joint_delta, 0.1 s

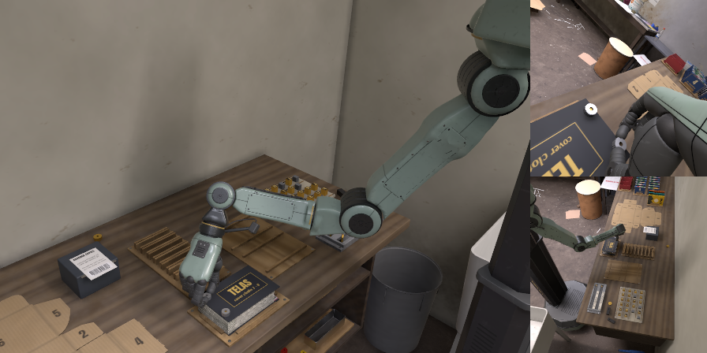R joints -47 27 70 35 -86 -72, 382 511 50, 0 0 -100, -51 86 0, 4, tips 22 38 128, 25 69 131, 8 53 76, -13 50 68. Torso joints 756. Base. Camera -426 928 899, 71 -52 -48, -57 -82 3

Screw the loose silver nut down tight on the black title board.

R489438597444576683496t501508497i502489494m500500500r500500500 B500500500
